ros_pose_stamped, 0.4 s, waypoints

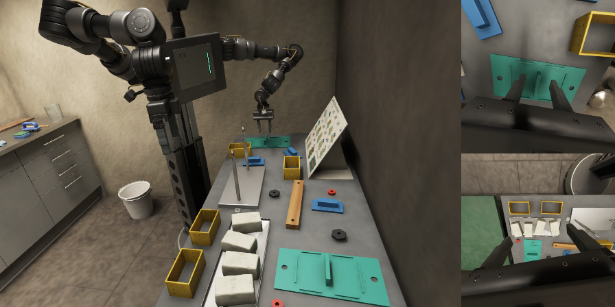R 508 -430 1217, 0 0 -100, -70 72 0, 110. L 225 341 908, -1 0 -100, -89 -46 0, 48. Base. Camera 1117 -777 1486, -66 61 -44, 72 68 -13
right_pose: {position: {x: 0.5085, y: -0.4300, z: 1.2171}, orientation: {x: -0.376, y: 0.927, z: -0.001, w: 0.001}}
right_gripper: {position: 0.1100}
left_pose: {position: {x: 0.2252, y: 0.3411, z: 0.9078}, orientation: {x: 0.855, y: -0.518, z: -0.002, w: 0.002}}
left_gripper: {position: 0.0480}
base: {forward: 0.0000, left: 0.0000, turn_left: 0.000}

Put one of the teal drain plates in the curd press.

right_pose: {position: {x: 0.5085, y: -0.4304, z: 1.2172}, orientation: {x: -0.376, y: 0.927, z: -0.001, w: 0.001}}
left_pose: {position: {x: 0.1946, y: 0.3815, z: 0.8791}, orientation: {x: 0.871, y: -0.492, z: 0.002, w: 0.001}}
